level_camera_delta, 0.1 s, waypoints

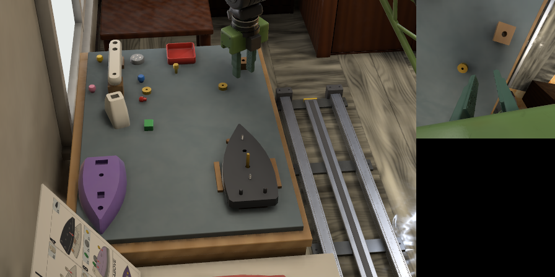R 84 1003 1421, 0 100 0, 82 0 57, 33. Base. Camera 1054, 0 65 76, 100 0 0

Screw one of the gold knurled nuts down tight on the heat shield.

R456503490500500500500 B500500500
